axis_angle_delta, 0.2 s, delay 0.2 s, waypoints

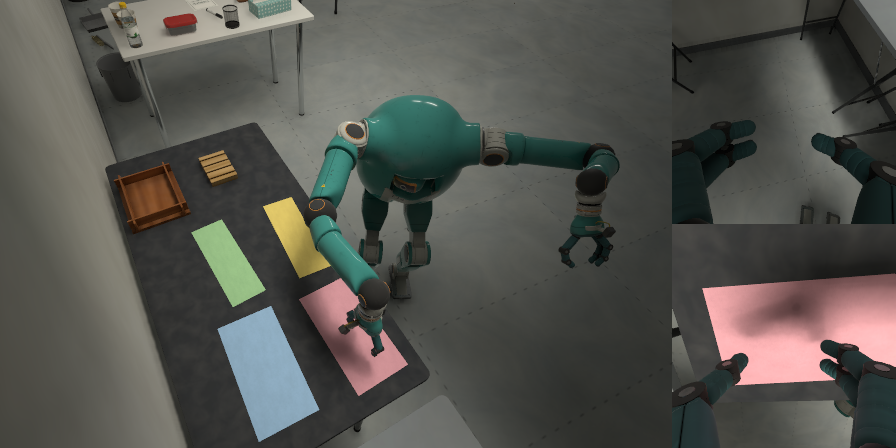R 679 -183 65, 1 0 -100, -85 -52 -1, 79, tips 0 -49 146, 12 48 147, -12 48 146. L 498 422 188, 57 12 -82, 20 -98 0, 56, tips 0 37 134, 12 -36 136, -12 -36 136. Base. Camera 1147 -297 1136, -62 2 -78, -2 100 4

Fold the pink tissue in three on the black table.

right position: 0.0 -0.1 -2.0; gripper: 7.9; thumb: 0.0 0.0 0.0; index: 0.0 0.0 0.0; middle: 0.0 0.0 0.1
left position: 0.1 0.0 0.1; rotation: 0.78 -0.34 -0.53 0.3; gripper: 5.6; thumb: 0.0 0.1 0.0; index: 0.0 0.0 -0.1; middle: 0.0 0.0 0.0
base: 0.0 0.0 0.0
